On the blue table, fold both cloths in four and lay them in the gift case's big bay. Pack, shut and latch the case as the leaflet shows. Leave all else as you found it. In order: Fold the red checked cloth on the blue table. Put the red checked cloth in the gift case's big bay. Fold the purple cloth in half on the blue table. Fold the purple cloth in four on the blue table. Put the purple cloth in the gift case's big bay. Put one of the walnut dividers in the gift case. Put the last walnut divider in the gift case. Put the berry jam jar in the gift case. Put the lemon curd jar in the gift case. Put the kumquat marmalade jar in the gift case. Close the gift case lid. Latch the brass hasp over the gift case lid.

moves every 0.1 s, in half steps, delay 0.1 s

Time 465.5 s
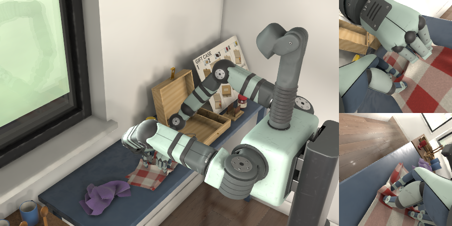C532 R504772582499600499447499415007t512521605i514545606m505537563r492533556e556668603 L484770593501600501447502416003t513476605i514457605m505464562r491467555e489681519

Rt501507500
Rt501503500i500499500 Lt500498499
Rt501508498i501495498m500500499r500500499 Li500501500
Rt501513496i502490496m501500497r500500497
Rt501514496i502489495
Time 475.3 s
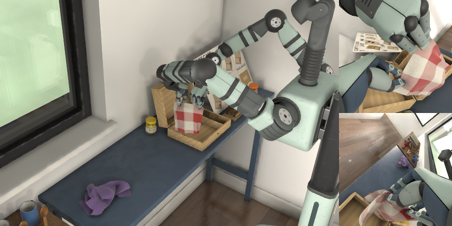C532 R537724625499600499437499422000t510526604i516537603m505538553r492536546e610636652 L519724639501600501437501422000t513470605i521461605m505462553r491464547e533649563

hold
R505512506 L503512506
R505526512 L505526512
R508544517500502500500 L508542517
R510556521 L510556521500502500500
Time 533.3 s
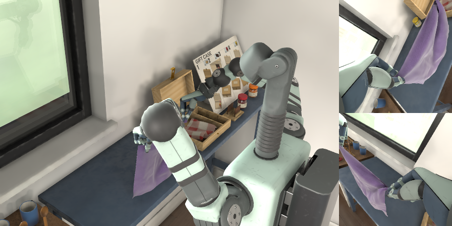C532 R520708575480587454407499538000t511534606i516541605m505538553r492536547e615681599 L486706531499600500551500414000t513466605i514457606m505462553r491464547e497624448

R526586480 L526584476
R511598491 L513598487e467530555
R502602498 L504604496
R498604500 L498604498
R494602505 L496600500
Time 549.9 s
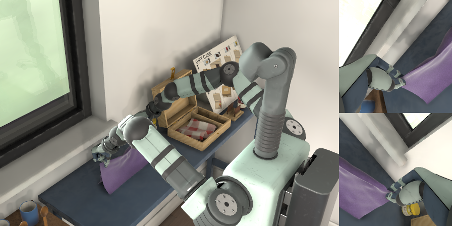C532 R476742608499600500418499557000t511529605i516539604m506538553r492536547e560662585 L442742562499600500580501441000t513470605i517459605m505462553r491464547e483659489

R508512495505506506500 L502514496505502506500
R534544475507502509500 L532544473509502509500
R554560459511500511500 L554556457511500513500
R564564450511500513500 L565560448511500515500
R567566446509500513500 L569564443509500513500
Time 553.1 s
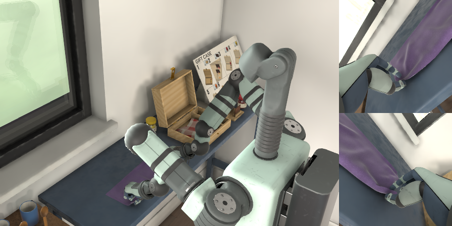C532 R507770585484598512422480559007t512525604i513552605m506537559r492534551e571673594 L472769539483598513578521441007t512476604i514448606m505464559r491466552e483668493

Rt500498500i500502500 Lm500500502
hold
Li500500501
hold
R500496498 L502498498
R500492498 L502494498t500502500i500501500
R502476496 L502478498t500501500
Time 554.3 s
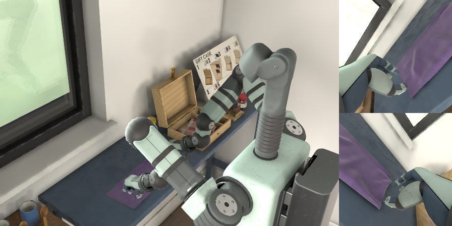C532 R507760585484598512422479559016t513520604i513559605m506537562r492534556e574667593 L472760538483598513578521441015t512480605i513441606m505464562r491466555e484660490

hold
hold
R500496496500496500500 L498496502498504498500
R497494494500488498500t500496500i500504500 L495494507498512498500t500504500i500497500
R495490492500480496500t500493500i500507500 L491492513496520498500t500507500i500493500
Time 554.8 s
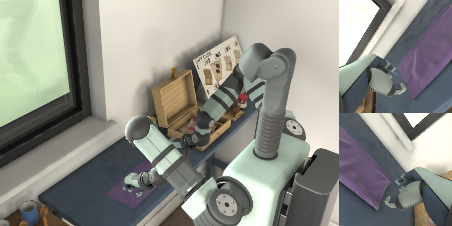C532 R507759585484598512421480558016t513520604i513559605m506537562r492534556e574666593 L472759539484598512577520439015t512480605i513441606m505464562r491466555e484659489

R493488493499472494500t500492500i500508500 L488492519494528497500t500509500i500492500
R493488491499466494500 L484490526494534497500t500506500
R493488489499464494500 L482488526494534497500
R493488489499464492500 L484488526494534497500
R493484489499464492500e518500504 L484488528493536495500
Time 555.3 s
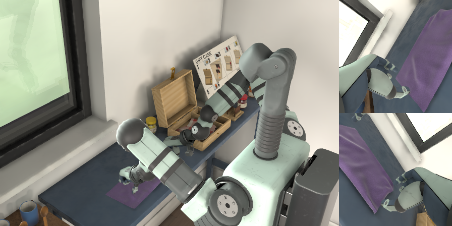C532 R505756583487599507406486532028t512512604i513567605m506537562r492534556e583664595 L468756546490599510556514419028t512489605i513433606m505464562r491466555e478656479

R493486489499466494500 L482488526493536495500
R493488491499466494500 L484488528494536497500
R493488491499466492500 L484488526494536497500
R493486489499464492500 L482488528494536497500
R493486489497464492500 L482488526494534497500
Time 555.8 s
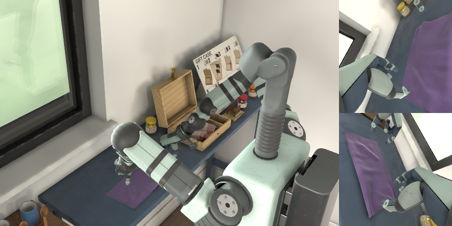C532 R503754581492600503400492503028t513511604i513567605m506537562r492534556e585663595 L464754553496600506529507404028t512489605i513433606m505464562r491466555e476657477

R491488489497466492500 L484488526494534497500
R491490485499466494500 L488490527496534496500
R488492483499466494500 L495494529496534496500
R484496477500466496500 L505498528496536498500
R481502472500464498500 L515502529498536500500
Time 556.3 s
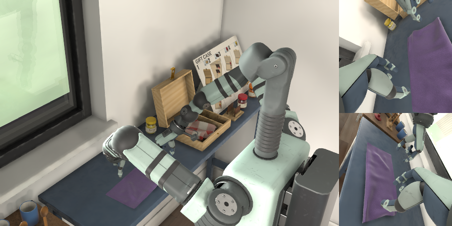C532 R500751577499600500406499466028t513511604i513567605m506537562r492534556e579660593 L460751562500600500492500400028t512489605i513433606m505464562r491466555e476664483

R479506468502464500500 L523506528500536500500
R477506466502464500500 L525506530500534500500
R477506466500464500500 L525506530502534500500
R477506466500466500500 L525508530502536498500
R477508468500468500500 L525508528500534498500
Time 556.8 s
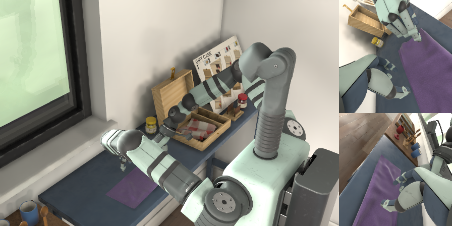C532 R494753568500600500423500436028t513511604i513567605m506537562r492534556e568662589 L466753571500600500459500409028t512489605i513433606m505464562r491466555e479675491

R479506470500468500500 L524506526500530500500
R486504475500476500500 L518504518500524502500
R490502483500486500500 L513502511502516500500
R497500490500492500500
L504498498
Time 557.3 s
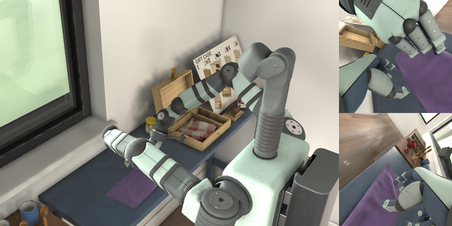C532 R489755562500600500439500421028t513511604i513567605m506537562r492534556e561664586 L470755577500600500440500420028t512489605i513433606m505464562r491466555e483684497

hold
hold
hold
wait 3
R502518500500498502500 L505512493500498500500
R504538502500496502500 L507530491500496500500
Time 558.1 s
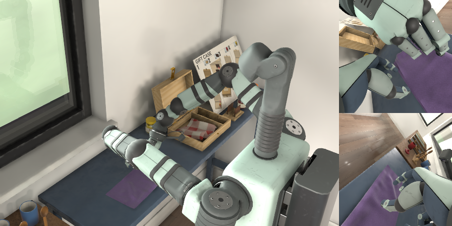C532 R489756562500600500440499420028t513511604i513567605m506537562r492534556e560665586 L470756577500600500440500420028t512489605i513433606m505464562r491466555e483685497

R504552502500494500500e484544505 L507544489500494500500
R504560502500492500500 L509552489502492500500
R504556500500492502500 L507548489502492500500
R504544498 L505540491
R504532500500498500500 L503528494
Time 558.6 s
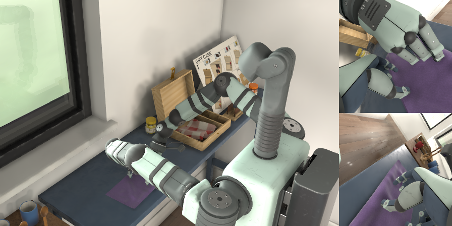C532 R490771563499600499445499416028t513511604i513567605m506537562r492534556e556675587 L472769575501600501445501417028t512489605i513433606m505464562r491466555e483690496

R502520500 L504518496
R502510498 L504510496
hold
hold
Lt501500500
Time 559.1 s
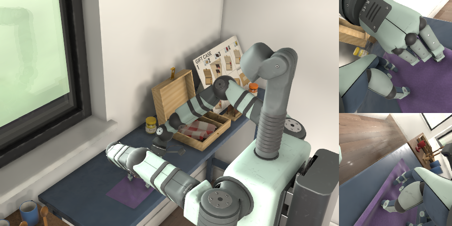C532 R490773563499600500445499416029t513511604i513567605m506537562r492534556e555677586 L472770575500600501445501417028t512489605i513433606m505464562r491466555e483692497

Rt500502500i500498500 Lt501497500i500502500
Rt500506500i500495500 Lt501494500i500505500
Lt500495500
Rt500505500i500495500 Lt500495500i500505500
Rt500505500i500495500 Lt500495500i500506500
Ri500494500 Li500506500
Ri500494500 Lt500495500i500506500
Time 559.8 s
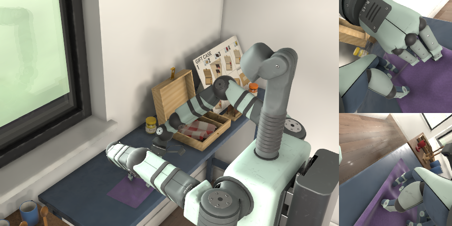C532 R490773563499600500445499416025t513512604i512563606m506537562r492534556e555677586 L472770575500600501445501417024t512487605i512437606m505464562r491466555e483692497

Rt500505500i500494500 Lt500495500i500507500
Rt500505500i500494500 Lt500495500i500507500
Ri501493500 Lt501495500i501508500
Rt500505500i501493499 Lt500494500i501509500
Rt500505500i501492499 Lt500494500i501509499
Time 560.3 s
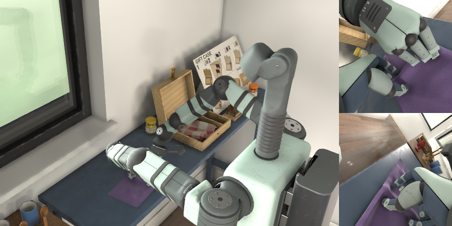C532 R490773563499600499446499416018t512515604i513555606m506537562r492534556e555677586 L472770576500600502445502417016t512482605i512444606m505464562r491466555e483692497

Rt500505500i501493500 Lt500494500i501508499
Rt500505500 Lt500494500i500503499
R502510498t500505500i500495500 L501510494t500494500
Rt501506500i501494499 Lt500494500i500499500
Rt500506500i501494499 L504510498500500498500t500493500
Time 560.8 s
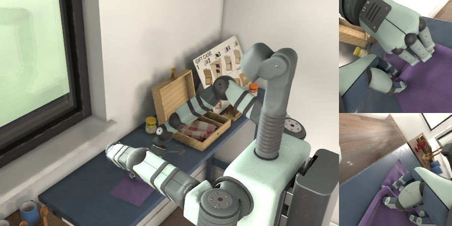C532 R490773562499600499446499416010t512519605i513547606m506537562r492534556e555677586 L472770575500600501445501417006t512475605i513450606m505464563r491466555e483692497

Rt501506500i501494499 Lt500496499i500503499
Rt500501500 Lt501491498i501509498m500500498r500500499
Ri500496499 Lt501488496i502512496m500500497r500500497
Rt501507499r500500499
Rt501512498i501493498m500500498r500500498 Lm500500497
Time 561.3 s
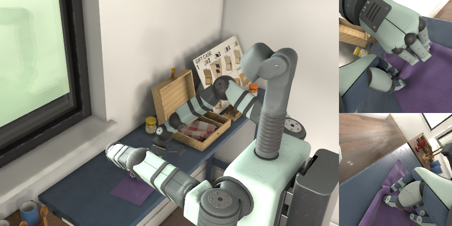C532 R490773563499600500445499416005t512521605i514540605m506537562r492534556e555677586 L472770575500600501445501417001t512472605i514453605m506464561r491466554e483692497

Rt501515497i501492496m500500497r500500497 Lm500500497r500500498
Rt501513497i502491496 Lr500500498
Rt501513497m500500497r500500498 Lm500500497r500500498
Rm500500497r500500498 Lr500500498
Rr500500498 Lm500500497r500499498
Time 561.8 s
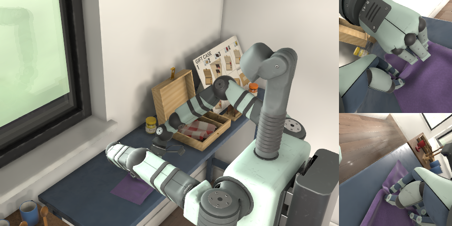C532 R490773563499600500445499416000t512524604i515537603m506537558r492534552e555677586 L472770575500600502445502417000t513470604i514456604m506464556r491466550e483692497

Rm500500497r500500498 Lr500499498
Rr500500498 Lm500499498r500499498
Rm500500498r500500498
Rm500500498r500500498 Lm500499499r500499499
Rr500501498
Rm500501498
hold
Rr500501499
hold
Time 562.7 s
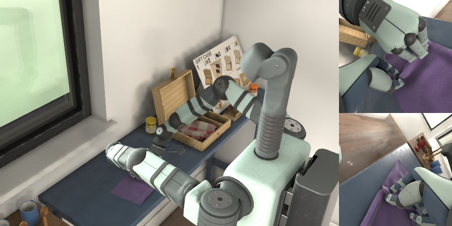C532 R490773563499600499445499416001t512524605i515537603m506538553r492536547e555677586 L472770575500600502445502417000t513470604i514456604m506462553r491464547e483692497

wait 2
R504508498
R504500498 L502500496
R502488498 L503490494
R502468498t502513497 L502476496
R504454496 L502462496
R504452496i502492496 L504460496
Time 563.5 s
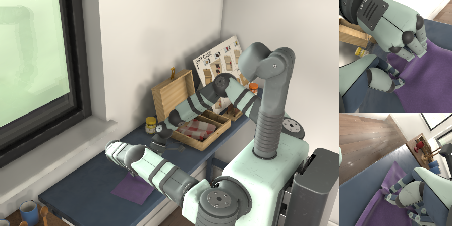C532 R490767563499600499445499416000t512526605i515537603m506538553r492536547e557672587 L472766575501600501445501417000t513469604i514456604m506462553r491464547e482687496

R502460496t502513497 L502468496
R500478498 L500482496
hold
hold
hold
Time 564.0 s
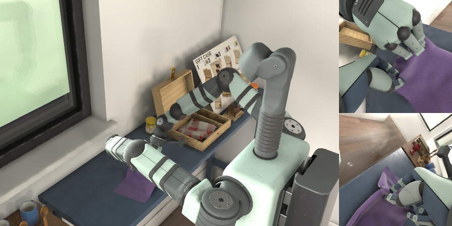C532 R490762563499600499445499416000t512526605i515537603m506538553r492536547e558669587 L472762575501600501445501417000t513469604i514456604m506462553r491464547e482684495

hold
R505484493 L506484495
R509466491 L507466493
R517442488500502500500 L513442491
R523422484 L519422486
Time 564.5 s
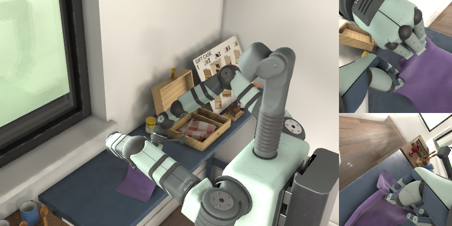C532 R491757562499600499445499416000t511526605i515537603m506538553r492536547e560666587 L473757575501600501445501417000t513469604i514456604m506462553r491464547e481680495

R528410477500504500500e544448500 L524410482500504500500
R532408473500506500500e550450499 L528408479500506500500e504434474
R532412473500506500500 L528410481500506500500e506440473
R530420473500504498500 L526418482500506500500e508448477
R522438480498504498500t503513496 L519438486
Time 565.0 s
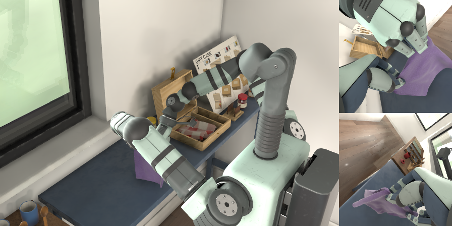C532 R499731556499600499441499419000t510526605i515536603m506538553r492536547e576649585 L481731570501600501441502420000t513469604i514456604m506462553r491464547e483656487

R515460487 L509460491498502500500
R509482491 L504480496
R504496496
hold
hold
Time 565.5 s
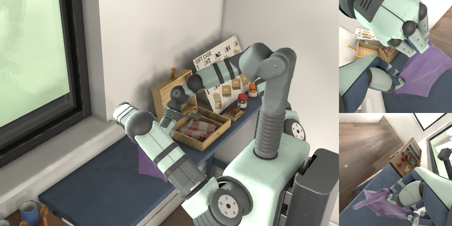C532 R501725555499600499440498420000t510526605i515536603m506538553r492536547e579646585 L483725569501600500440501420000t514469604i514456604m506462553r491464547e485653485

hold
hold
B500497500
B501490500
B502482500
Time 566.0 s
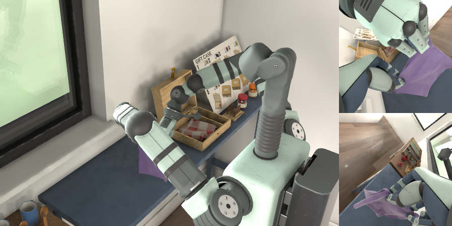C532 R502725555499600499440499420000t510526605i515536603m506538553r492536547e579646585 L484725569501600501440501420000t514469604i514456604m506462553r491464547e485653486

B503475500
B504469500
B505463499
B506457499
B506451500
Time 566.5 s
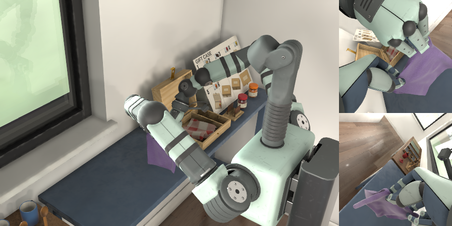C532 R511725572499600499440499420000t510526605i515536603m506538553r492536547e590646602 L494725586501600501439501420000t514469604i514456604m506462553r491464547e495653503

R504500500500500500500 B506447500
B507443499
B508440499
B508439500
R502502498 B508437500
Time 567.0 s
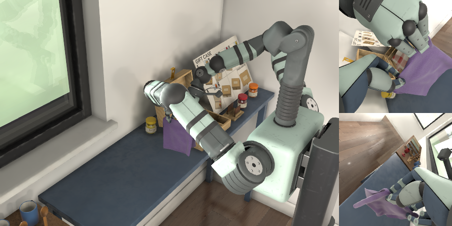C532 R528725601499600499440499420000t510526605i515536603m506538553r492536547e606646630 L510725615501600500439501421000t514469604i514456604m506462553r491464547e511653531

B507436499
B507438499
B508438500
B508440500
B507445499
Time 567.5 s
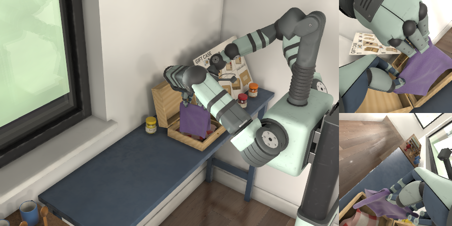C532 R546725631499600499439498420000t510526605i515536603m506538553r492536547e624646660 L528725645501600500439501421000t514469604i514456604m506462553r491464547e529653561

L494500497502500500500 B506449499
B506453500
B505458500
L496500496 B504464500
B503470500
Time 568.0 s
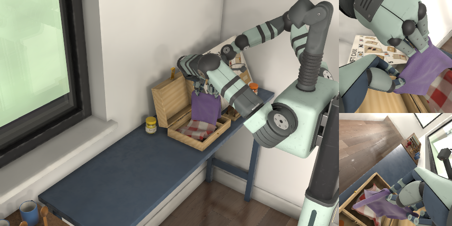C532 R558725651499600499439498421000t510526605i515536603m506538553r492536547e635646679 L540725665501600501439501421000t514469604i514456604m506462553r491464547e540653579

B503477500
B502485500
B501492500
hold
hold
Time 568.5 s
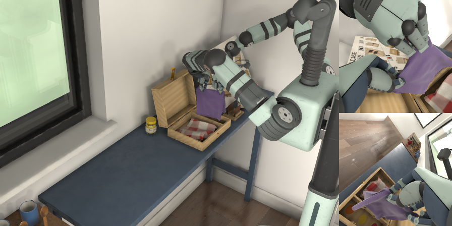C532 R563725659499600499439498421000t510526605i515536603m506538553r492536547e641646688 L545725673501600501439501421000t514469604i514456604m506462553r491464547e545653589

hold
hold
hold
R502498498 L502498498500500500500
hold
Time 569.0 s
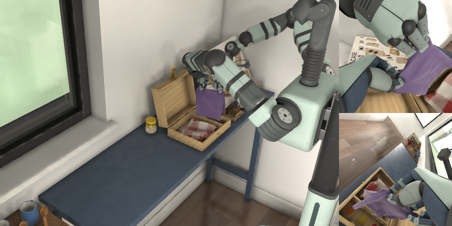C532 R563725659499600499439498421000t510526605i515536603m506538553r492536547e641646688 L545725673501600501439502421000t514469604i514456604m506462553r491464547e546653589

R500500496
hold
hold
hold
L500500498
